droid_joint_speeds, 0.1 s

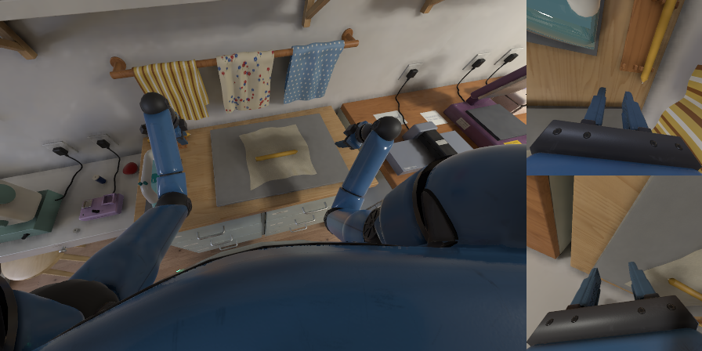R joints 40 14 118 21 -105 -69, 498 -461 963, 55 0 -84, -54 77 -35, 50. L joints -1 36 88 0 -109 -89, 662 205 960, 25 0 -97, 97 0 25, 31. Torso joints 641. Base. Camera 94 -15 1548, 47 -11 -88, -23 -97 0

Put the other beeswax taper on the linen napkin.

[0.00, 0.00, 0.00, 0.00, 0.00, 0.00, 0.47, 0.35, 0.13, -0.23, 0.08, 0.02, -0.33, 0.67, 0.000, 0.000, 0.000, 0.00]
